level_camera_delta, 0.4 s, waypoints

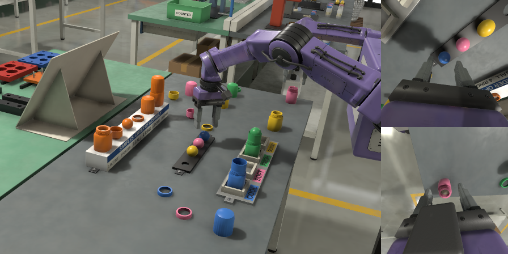R 476 574 1756, 0 100 -1, -98 0 21, 65. L 106 613 1347, 0 100 0, -93 0 -37, 53. Base. Camera 682, 4 42 90, 100 -9 0

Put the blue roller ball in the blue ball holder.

R513519531501500500500 L500500500 B500500500
